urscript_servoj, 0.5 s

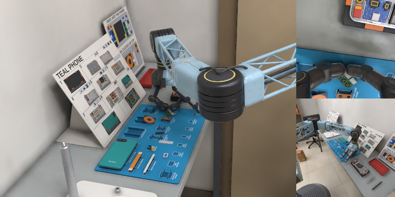R joints -50 94 -89 113 92 91 114, 648 -36 8, -4 0 -100, -100 -5 4, 1, tips 0 -13 158, 30 123 159, 0 11 160, -30 122 159. Torso joints 542. Camera 318 1273 759, 27 -85 -46, -96 -27 -7
servoj([-0.8766, 1.6345, -1.5471, 1.9764, 1.6022, 1.5940, 1.9883])
rq_move(254)
set_thumb([0.000, -0.013, 0.158])
set_index([0.030, 0.123, 0.159])
set_middle([0.000, 0.011, 0.160])
set_ring([-0.030, 0.122, 0.159])
set_torso([0.542])

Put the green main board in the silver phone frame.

servoj([-0.8772, 1.6337, -1.5476, 1.9776, 1.6019, 1.5936, 1.9887])
rq_move(229)
set_thumb([0.000, -0.021, 0.158])
set_index([0.030, 0.126, 0.156])
set_middle([0.000, 0.018, 0.160])
set_ring([-0.030, 0.125, 0.157])
